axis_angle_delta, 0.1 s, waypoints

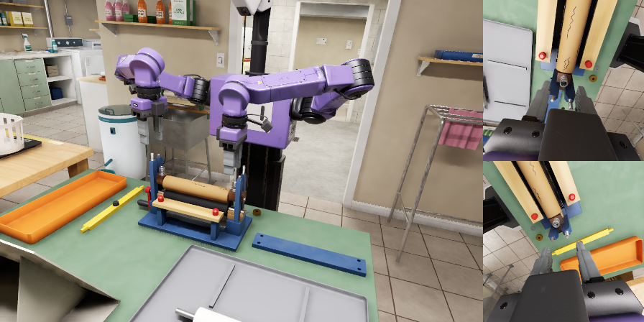R 500 -168 275, 0 -1 -100, 98 -20 0, 43. L 481 94 230, 0 0 -100, -100 -6 0, 44. Base. Camera 1192 385 586, -86 -32 -40, -37 93 6

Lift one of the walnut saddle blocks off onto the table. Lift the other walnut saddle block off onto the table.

right position: -0.8 3.4 -2.8; rotation: 0.03 0.02 1.00 12.5
left position: 0.0 0.0 0.0; rotation: -0.57 0.52 -0.64 0.3
base: 0.0 0.0 0.0
